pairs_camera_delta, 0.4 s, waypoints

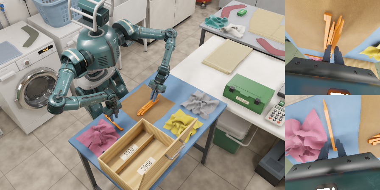R -177 144 1565, 4 69 72, 70 -54 47, 25. L 68 27 1675, -31 88 36, 74 46 -49, 12. Base. Camera 2084, -4 -70 -72

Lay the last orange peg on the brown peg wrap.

R: position x=-5 y=+2 z=-2 rotation rx=+0.0 ry=+1.8 rz=+1.9 | L: position x=-6 y=+6 z=-4 rotation rx=-0.1 ry=+0.0 rz=+0.0 grip=-4 | base forward=+0 left=+0 turn_left=+0.0
